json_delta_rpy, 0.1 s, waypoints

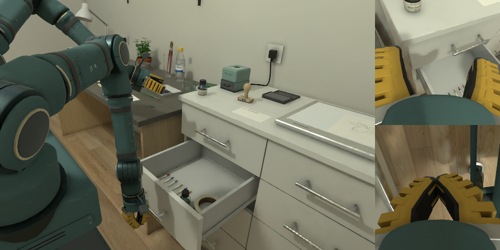R 341 -27 44, 0 -14 -99, -100 0 0, 0. L 617 213 400, 77 -49 -42, -54 -84 0, 71. Camera 58 -566 692, 61 67 -44, 75 -66 3

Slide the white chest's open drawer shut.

{"right": {"position": {"x": 41.1, "y": -0.3, "z": -1.1}, "rotation": {"roll": -0.1, "pitch": 0.1, "yaw": 0.6}}, "left": {"position": {"x": -0.2, "y": -0.1, "z": 0.2}, "rotation": {"roll": -0.4, "pitch": -0.5, "yaw": -0.4}, "grip": 0.80}}
